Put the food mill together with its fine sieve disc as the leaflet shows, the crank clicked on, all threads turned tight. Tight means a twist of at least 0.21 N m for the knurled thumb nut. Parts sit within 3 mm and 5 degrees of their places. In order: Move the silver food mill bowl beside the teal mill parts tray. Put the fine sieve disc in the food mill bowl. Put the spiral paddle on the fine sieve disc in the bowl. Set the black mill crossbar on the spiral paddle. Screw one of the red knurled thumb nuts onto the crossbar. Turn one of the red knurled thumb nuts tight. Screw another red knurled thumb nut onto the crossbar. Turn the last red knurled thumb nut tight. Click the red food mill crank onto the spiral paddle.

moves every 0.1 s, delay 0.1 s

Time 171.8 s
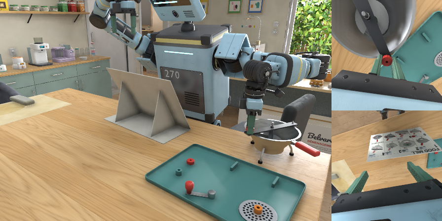C520 R457512549500600500579500439110e420495605 L580592458500600500467500406026e648540494

L501501499501554500500
L501501499500554500500
L501501500500554500500
L501501499500554500500
L501501499500554499500
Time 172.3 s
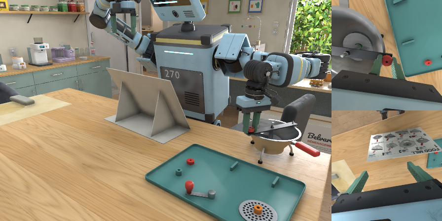C520 R457512549500600500579500439110e420495605 L580592458499600500402499479026e648540494

L501501499500554499500
L501501499500554500500
L500501499500550500500
L500501499500532499500
hold
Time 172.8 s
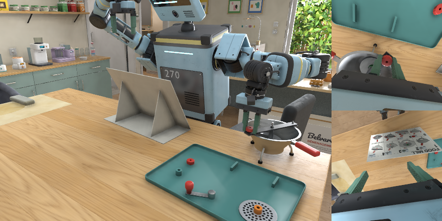C520 R457512549500600500579500439110e420495605 L580592458499600500429500570026e648540494

hold
L501500499500500500500
hold
hold
L500500500500477500510
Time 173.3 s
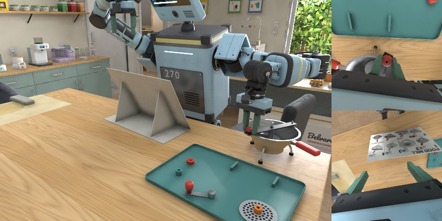C520 R457512549500600500579500439110e420495605 L580592457500600500437500578026e648540494

L500500500500454500509
L500500500500446500500
L500500500500446499500
L500500500500446499500
L500501500500446500500
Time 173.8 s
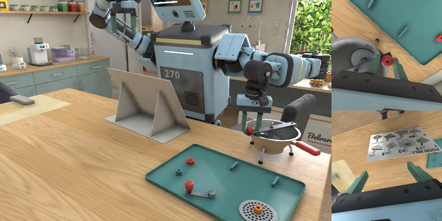C520 R457512549500600500579500439110e420495605 L580592457500600500401500514035e648540494

L500500500500446500500
L500500500500446500500
L500500500500446500500
L500500500500445499500
L500500501500446499500
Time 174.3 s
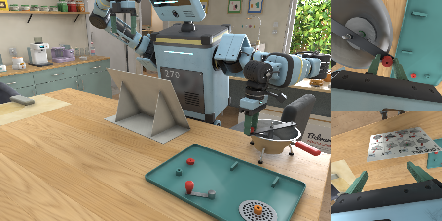C520 R457512549500600500579500439110e420495605 L580592457500600500436500423035e648540494

L500500500500446499500
L500500500500446500500
L499500500500446500500
L500500500500445499500
L500500500500446499500
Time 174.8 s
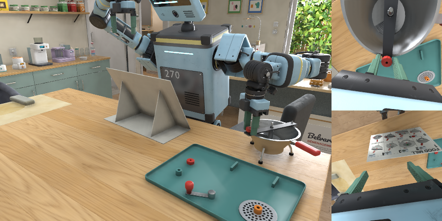C520 R457512549500600500579500439110e420495605 L580592457500600500533500406035e648540494

L500500500499446500500
L500500500499446500500
L500500500500446500500
L500500500501447500500
L500500500500446499500
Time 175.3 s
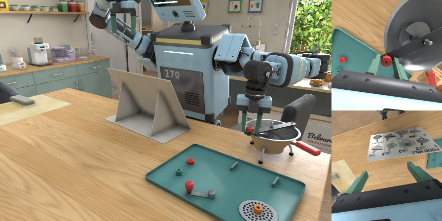C520 R457512549500600500579500439110e420495605 L580592457500600500598500479035e648540494

L500500500500445499500
L500500500500445500500
L500500500500446500500
L500500500500446499500
L500500500500447499500
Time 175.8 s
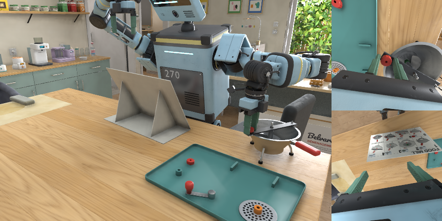C520 R457512549500600500579500439110e420495605 L580592457500600501568500573035e648540494

L500500500499447500500
L500500500499453500484
L500500500500490500500
L500501500501532500500
L500500500500551500500
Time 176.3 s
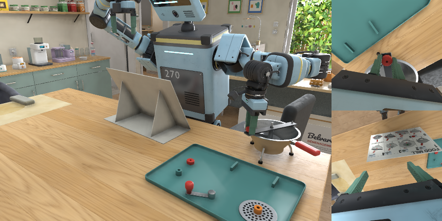C520 R457512549500600500579500439110e420495605 L580592457500600500502500600027e648539494

L500500500500554500500
L500501501501555500490
L500500501501554500500
L500500501501554501500
L500500501501554501500
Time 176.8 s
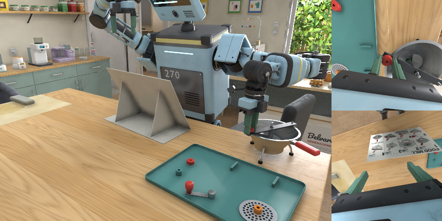C520 R457512549500600500579500439110e420495605 L580592457500600500585500553026e648540494

L501500500500554500500
L501500500500554500500
L501501500501555500500
L501501500501554500500
L501501500501554501500
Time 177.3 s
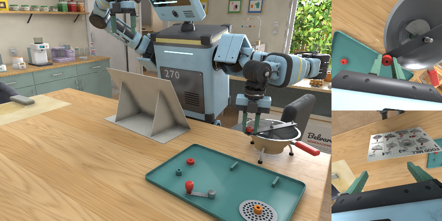C520 R457512549500600500579500439110e420495605 L580592457500600500589500455026e648540494

L502501500501554501500
L502501500500554501500
L502501500500554500500
L502501500500554500500
L502501500501554500500
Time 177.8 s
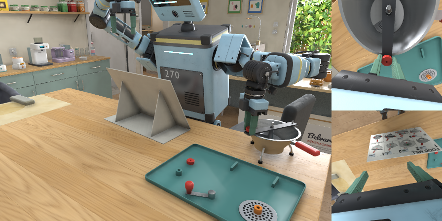C520 R457512549500600500579500439110e420495605 L580592458500600500509500400026e648539494

L501501499501554500500
L501501499500554500500
L501501500500555500500
L501501499500555500500
L501501499500554500500
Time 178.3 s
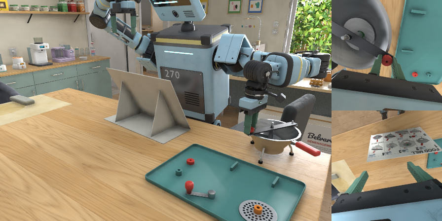C520 R457512549500600500579500439110e420495605 L580592458499600500414499449026e648539494

L501501499500554500500
L501501499500553500500
L500501499500554499500
L500501499500554500500
L500501499500551500500
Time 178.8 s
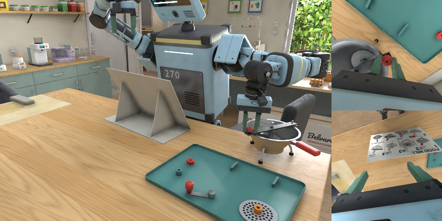C520 R457512549500600500579500439110e420495605 L580592458500600500407500538026e648539494

L500500499500531500500
L500500500501511500500
hold
hold
L500500500500477500510
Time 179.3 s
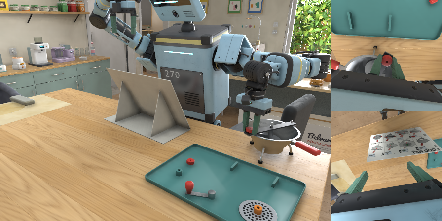C520 R457512549500600500579500439110e420495605 L580592457500600500436500577026e648539494

L500500500500454500508
L500500500500446500500
L500501500500446500500
L500501500500447499500
L500500500500446499500
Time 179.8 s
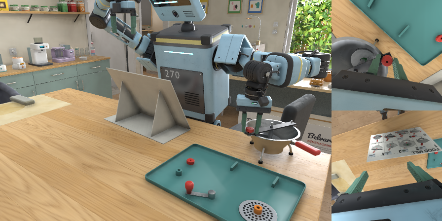C520 R457512549500600500579500439110e420495605 L580592457500600500401500513034e648539494

L500500500500446500500
L500500500500447500500
L500500500500447499500
L500500500500445499500
L500500500500445500500
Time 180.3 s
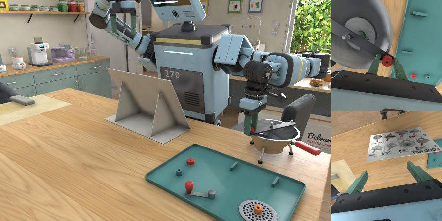C520 R457512549500600500579500439110e420495605 L580592457500600500445500416034e648540494

L500500500500446500500
L500500500500447499500
L500500500500446499500
L500500500500446500500
L500500500500446500500
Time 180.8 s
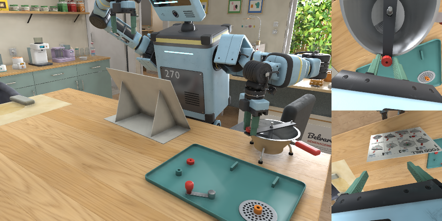C520 R457512549500600500579500439110e420495605 L580592457500600500533500406034e648540494

L500500500500446499500
L500500500500446499500
L500500500500446500500
L500500500499446500500
L500500500500446499500
